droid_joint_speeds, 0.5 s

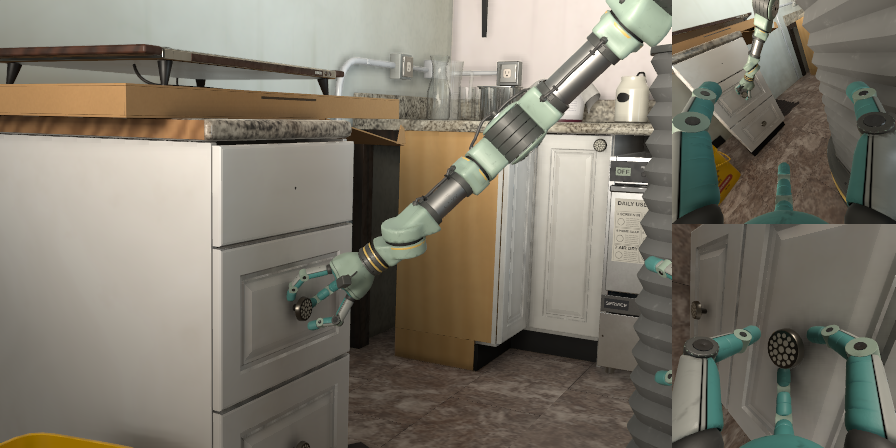R joints 25 40 -50 33 149 20 -42, 510 -636 113, 61 -50 -62, 7 -74 67, 60, tips 0 -38 146, 32 19 146, -34 19 146. L joints 34 35 -79 61 -48 86 121, 343 80 242, -25 -97 -7, -96 24 12, 142, tips 0 82 147, 71 -41 147, -71 -41 147. Torso joints 333. Camera 1203 719 480, -48 -87 -13, -87 48 2

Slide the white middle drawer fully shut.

[-0.04, 0.05, -0.03, 0.15, 0.05, 0.11, -0.06, 0.38, 0.000, -0.004, 0.001, 0.011, 0.006, 0.000, -0.003, 0.004, 0.001, 0.00, 0.00, 0.00, 0.00, 0.00, 0.00, 0.00, 0.00, 0.000, 0.000, 0.000, 0.000, 0.000, 0.000, 0.000, 0.000, 0.000, 0.000]
